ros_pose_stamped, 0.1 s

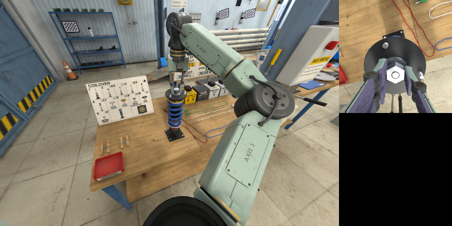R 719 139 352, 0 0 -100, 35 -94 0, 26. Base. Head 17 41. Camera 237 25 624, 72 22 -66, 30 -96 0
pose: {position: {x: 0.7195, y: 0.1394, z: 0.3518}, orientation: {x: -0.984, y: -0.176, z: -0.002, w: 0.000}}
gripper: {position: 0.0256}
base: {forward: 0.0000, left: 0.0000, turn_left: 0.000}
head: {pan: 0.300, tilt: 0.714}

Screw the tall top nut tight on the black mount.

pose: {position: {x: 0.7192, y: 0.1403, z: 0.3518}, orientation: {x: -0.997, y: -0.072, z: -0.002, w: 0.000}}
gripper: {position: 0.0145}
head: {pan: 0.297, tilt: 0.714}
